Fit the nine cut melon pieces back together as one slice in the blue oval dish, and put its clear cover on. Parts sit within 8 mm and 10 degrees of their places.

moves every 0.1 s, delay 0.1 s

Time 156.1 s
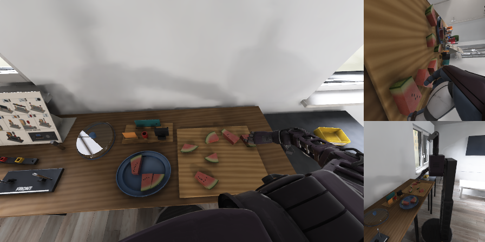C553 R596661341486579560402500478040t513503605i513576605m505536562r492534555l482533550e603583274 E482553

R498511499
R498506499
Rt500503500i500497500
hold
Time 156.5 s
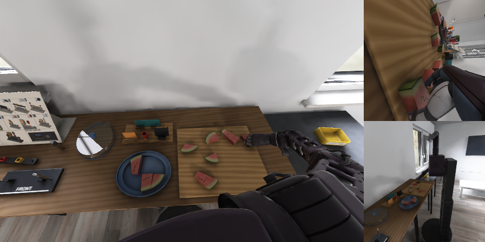C553 R595665341486579560402500478034t513507605i513571605m505536562r492534555l482533550e599588276 E482553

Rt500503500
Rt500501500i500497500
Rt500506499i500492499m500500498r500500499l500500499
Rt500504500i500495500m500500501r500500501l500499500
Rt500504500i500495500m500500501
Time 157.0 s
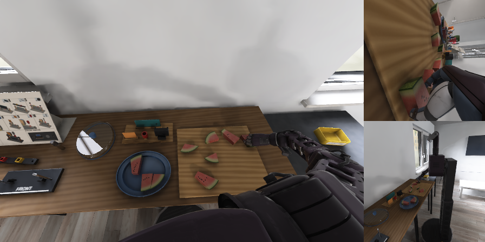C553 R595665341487579560402500478027t513511604i513565605m505536561r492534555l482533549e599588276 E482553

Rm500500501
Rt500508499i501492499m500500498r500500498l500501499
Rt500511498i501490498m500500497l501500498
Rt500511499l501501498
R499498500t500512498i501489498m500500497r500500498l501501498
R499494500r500500498l501500498
R497483499502500499500m500500497r500500498l500500498
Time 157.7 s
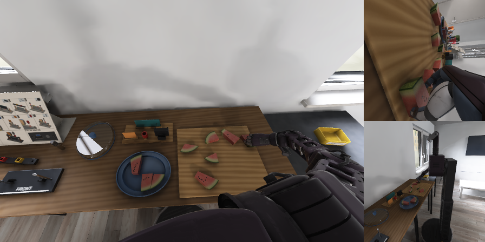C553 R595665341487579560402500478026t513512604i513564605m505536559r492534553l482533548e599588276 E482553

R493469499504500498500
R479463499507500497500t501511499m500500497r500500498l500500498
R458468499510500496500
R440478498512501496500
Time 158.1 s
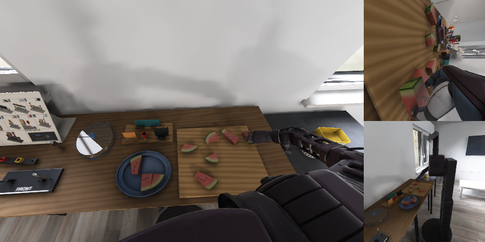C553 R592655341489576564402504479025t513512604i513564605m505536556r492534551l482533546e606577271 E482553

R434488496512501497500m500501498r500500498l500501499
R434493495512500499500
R435496493512500502500
R436497492511500504500
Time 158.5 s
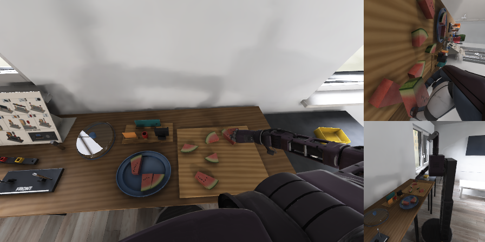C553 R568648340493565576402512481026t513512604i513564605m505537553r492534549l482534544e610570268 E482553

R435498490509500505500t500511499r500501499l500501499
R435498488507499506500
R435498486506499507500
R436499483504499508500
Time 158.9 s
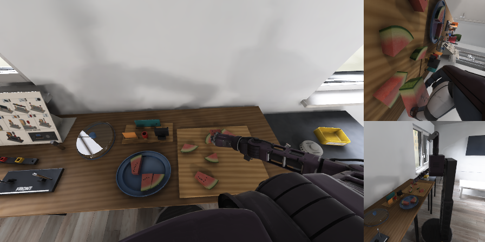C553 R542647336490554583402508483026t513512605i513564605m505537553r492534548l482535543e606582265 E482553

R437499481502499509500r500501499
R438499479499499509500
R439500477498499508500
R440500475496499508500
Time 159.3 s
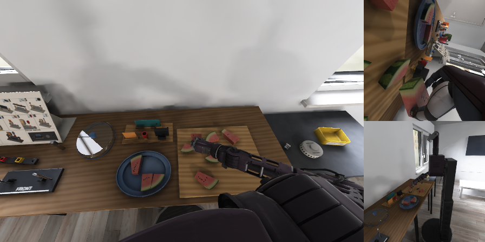C553 R517647329484550585402497483026t513512605i513564605m505537553r492535547l482535543e598597264 E482553

R442500474494499507500e472526507
R442500472492499505500e470525510
R444501470491499503500e467525508
R445502468490499502500
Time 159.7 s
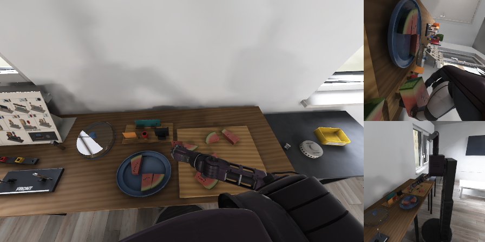C553 R493647318478555581402487483026t513512605i513564605m505537553r492535547l482535543e585609266 E482553

R445502466490499500500
R446502465490500497500
R447503463490500495500
R448505462490500492500
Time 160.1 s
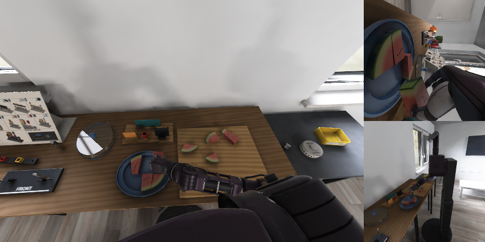C553 R471648304478565572402484485026t513512605i513564605m505537553r492535547l482535543e568620266 E482553

R450508461491501490500
R456512465492501490500
R469516475494500491500
R483515486497500494500
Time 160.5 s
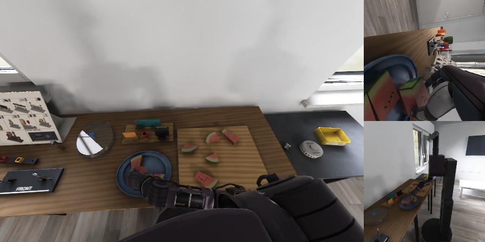C553 R451652289488576564401495487026t513512605i513564605m505537553r492535547l482535543e545627261 E482553

R493508494
hold
hold
hold
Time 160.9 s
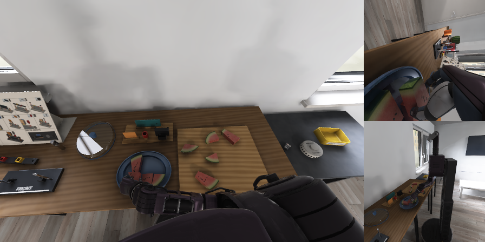C553 R447656285492578562401500487026t513512605i513564605m505537553r492535547l482535543e539628258 E482553

hold
Rt499511498r499501500
R500501501
hold
hold
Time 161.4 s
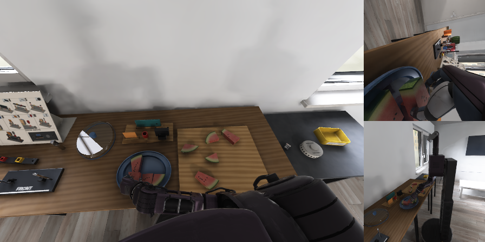C553 R447656285492578562401500487026t512512604i513564605m505537553r491536547l482535543e539628259 E482553

R500500500
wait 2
R499506500499500500500
R498511499498499500500
R498514499498499500500
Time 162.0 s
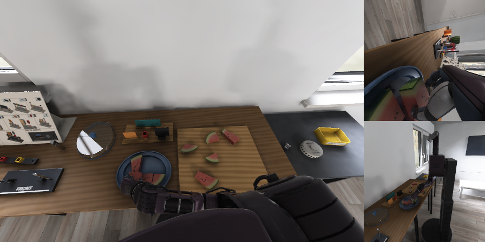C553 R447657285492579561401500487026t512512604i513564605m505537553r491536547l482535543e539628259 E482553

R498514499
R498510500500500495500
R498506501502500490500
R498505501503500487500
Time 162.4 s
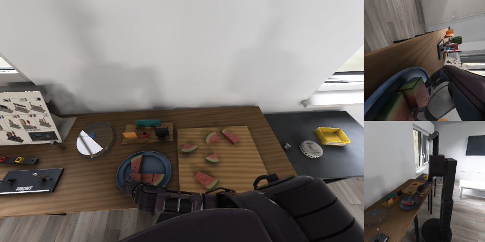C553 R447662285493580560401502487026t512512604i513564605m505537553r491536547l482535543e538628259 E482553

R498504501503500486500
R499504501502500487500
R499503501502500489500t501508499i501492499
Rt500503500i500497500
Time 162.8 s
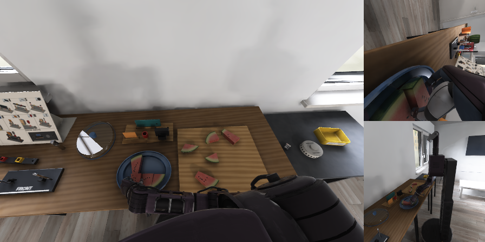C553 R447664285508577563403521487026t512512604i513564605m505537553r491536547l482535543e531627259 E482553

Rt500499500i500501500
R500500500500500499500t500497500i500503500
Rt500495500i500505500
Rt500492500i500509500m500499504r500498502l501498502
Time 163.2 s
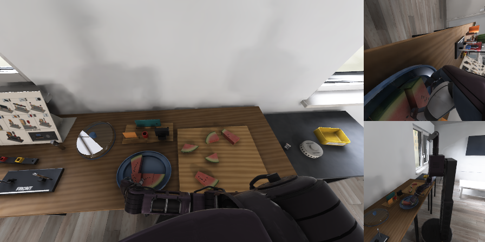C553 R447665286512576564404526487029t512510604i513566605m505537553r491536547l482535543e529627260 E482553

Rt500495500i500507500m500500505r500499503l501498503
Rt500498500m500500505r500498506l500499504
R501490501m500500505l500499503
R503473503500499501500m500499504r500500503e502499509
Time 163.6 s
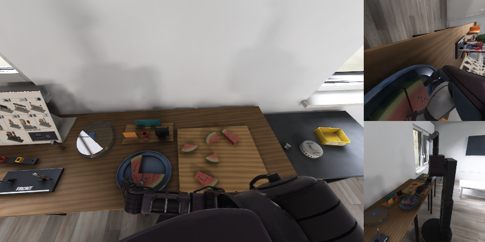C553 R447665286513576564404527487039t512504604i513574605m505537558r491535551l482533546e529627260 E482553

R512464513499498502500r500500502l500500501
R527468527497496502500m500500502l501500501
R541477539497495502500r500500502l501500501
R547487544497495503500l501500501
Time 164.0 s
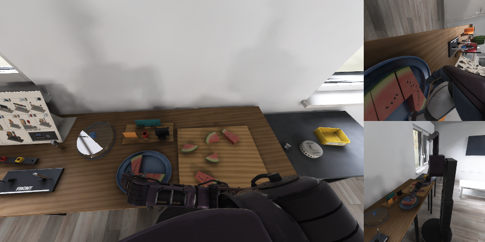C553 R452653291509577563404524484038t512504604i513574605m505536562r491534554l482533548e535626266 E482553

R551495545497496503500l500500501
R552499543497496502500l500500501
R552500540497495502500l500500501
R553499538497495502500
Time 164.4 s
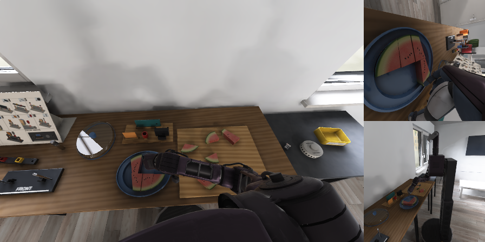C553 R472649309502580560405520476038t512504604i513574605m505537563r491534555l482533549e557620278 E482553

R555500536496495503500
R556500534496495503500
R558500532496495502500
R559500529496495502500
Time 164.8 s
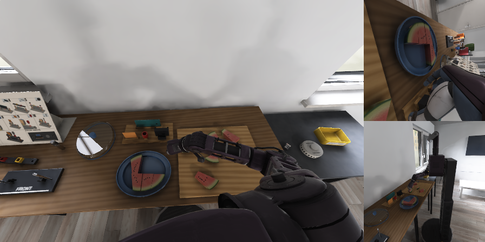C553 R495649324494583556406515468038t512505604i513574605m505537563r491534556l482533550e580604286 E482553

R560501527496496502500
R561500525496496502500e528462498
R562500523496496502500
R562500521496495502500
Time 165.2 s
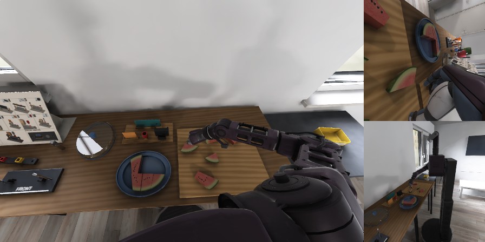C553 R519650336488585551408510461038t512505604i513574605m505537563r491534556l482533550e595586288 E482553

R562499518497495502500
R562499515497495503500
R563501513496495503500
R562503511496494502500
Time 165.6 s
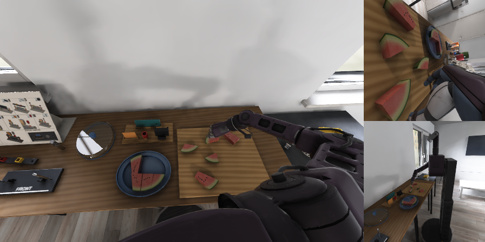C553 R546650344482587545411505455038t512505604i513574605m505537563r491534556l482533550e600579285 E482553

R554508509497495501500
R539514506498496501500
R523515502498498500500
R508509500
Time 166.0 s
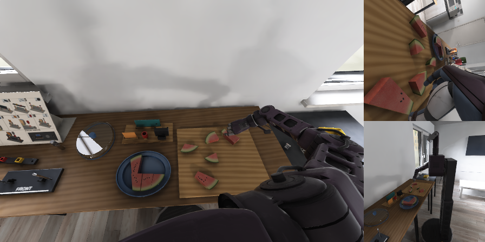C553 R568653348476588540414500449038t512505604i513574605m505537563r491534556l482533550e597582286 E482553

R501503499
hold
hold
hold
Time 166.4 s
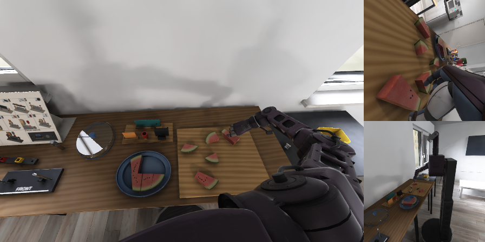C553 R571655348477589539414500449038t512505604i513574605m505537563r491534556l482533550e596584287 E482553

hold
R498499499
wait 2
R499499499
hold
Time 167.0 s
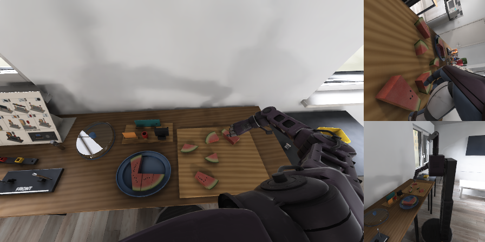C553 R571655348477589539414500449038t512505604i513574605m505537563r491534556l482533550e596584287 E482553

hold
R499511499
R499521499500499501500
R498522499
R498516500500500500500t501505500i500495500
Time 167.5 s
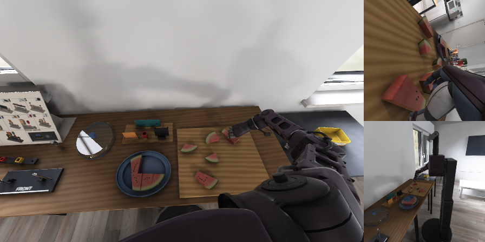C553 R571660348475589539415499448038t512505604i513574605m505537563r491534556l482533550e593587288 E482553

R499510499
R499506499t500505500i500495500
Rt499500500i500499500
Rt500504500i500495500m500500499r500500499
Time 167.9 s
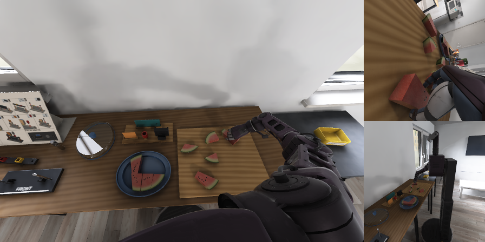C553 R570665347476589539415499448031t513509604i513569605m505537563r491534556l482533550e590590289 E482553

Rt500502500i500498500m500500499r500499500
Rt500504500i500495500
Rt500501500i500501500m500500501
R499500499t500504500i500495500m500500501
Rt500504500i500495500r500501500
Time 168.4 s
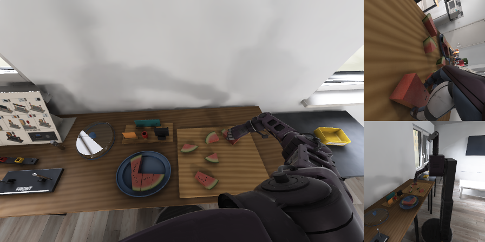C553 R570665347476589539415499448026t513512604i513566605m505536562r491533556l482533550e590590289 E482553

Rt500505500
Rt500503500i500497500m500500499
Rt501508499i501493499m500500498r500500498l500500498
Rt501511498i501489498m500500497l501500498
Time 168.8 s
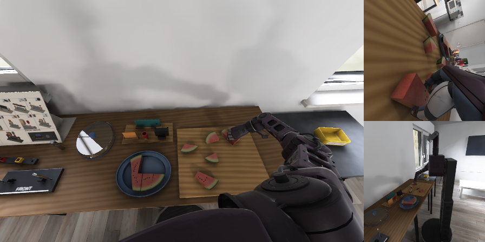C553 R571665347476589539415499448024t512514605i513564606m505537562r491534556l482533550e590591290 E482553

R499497499i501490498m500500497r500500497
R499494499t501512498i501488498m500500497l501501498
R499483499500501500500m500500497r500500498
R498467499500502500500r500500498l500500498e521475492
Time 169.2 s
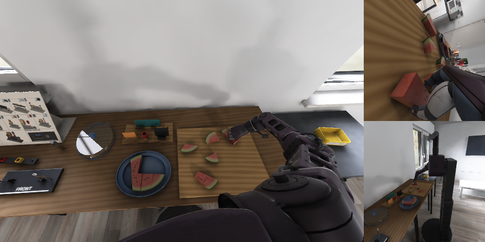C553 R570663347476589539414499448022t513515604i513563605m505537558r492534553l483533547e591590289 E482553

R494452499500504500500m500500497r500500498l500500498
R486444498500506500500
R473444497500507500500t499511499m500500498r500500498l500500498
R459453495500508500500m500500498r500500498
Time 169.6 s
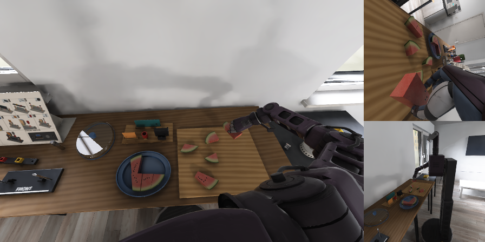C553 R567644347479589540411500454022t513515604i513563605m505537555r492534550l482533545e600577285 E482553

R447467494500508500500
R439483492500508501500
R436493490500508501500t501511498m500501499r500501499l500501499
R435498488500508501500
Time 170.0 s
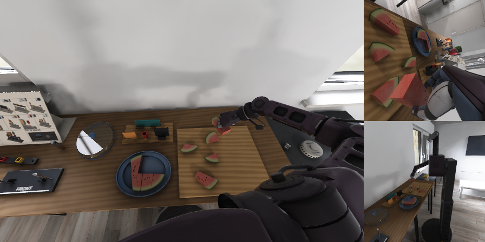C553 R546633345484589542406500465022t512515605i513562606m505537553r492534549l482533544e604568283 E482553

R436499487500508501500
R436499484500508501500
R436499482500508500500r500501499l500501500
R436499480500509500500
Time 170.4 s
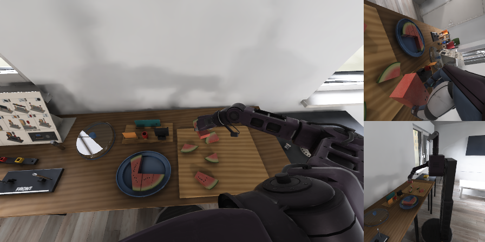C553 R520633339489589544403500475023t513515605i513562606m505538553r492535548l482534543e599577288 E482553

R438500479500509500500
R439500477500509500500
R439500475500509500500
R440499474501509500500
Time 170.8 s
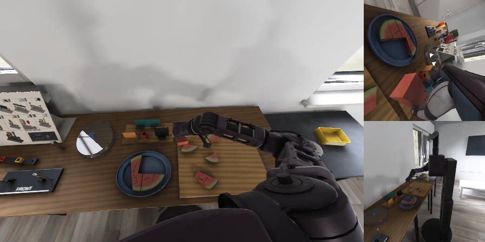C553 R495633330495589545401500487023t513515605i513562606m505538553r492535547l482535543e585593293 E482553

R441499472501508500500
R441500470500508500500
R443505468500508500500
R446514468500508500500
